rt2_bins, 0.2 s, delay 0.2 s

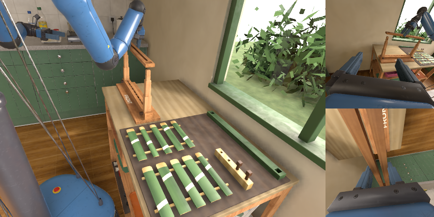R 594 -104 324, 29 31 -91, -76 65 -1, 43. L 528 419 318, 54 -83 -14, -84 -55 0, 94. Base. Camera -319 -737 589, 78 35 -52, 45 -89 7

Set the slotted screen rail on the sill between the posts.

0 128 128 128 128 128 128 164 128 128 128 128 128 128 0 128 128 128
